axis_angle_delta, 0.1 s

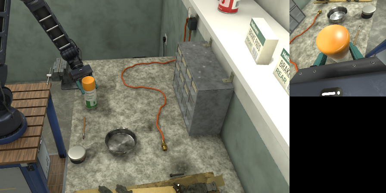R 557 45 122, 41 -70 -58, -86 -51 0, 65. Camera 680 -1052 1028, 11 74 -66, 99 -13 3

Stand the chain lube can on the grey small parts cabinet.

position: 1.5 0.0 4.8; rotation: 0.00 0.00 1.00 1.0; gripper: 5.5
